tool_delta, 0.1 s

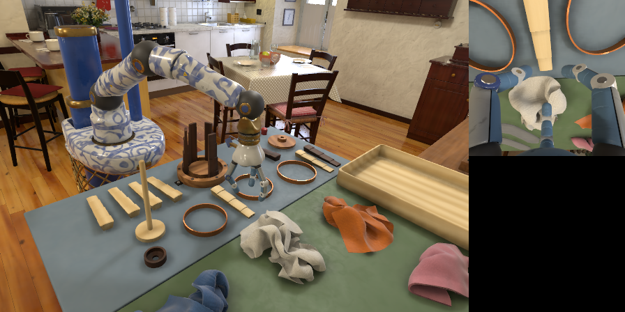R 60 508 721, 4 100 -4, 99 -3 15, 65, tips 0 -32 147, 28 16 147, -50 29 146. Base. Camera 598, 2 49 87, 100 -4 0

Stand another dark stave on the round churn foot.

R500500500500500500499t500499500i500500500m500500500 B499537500
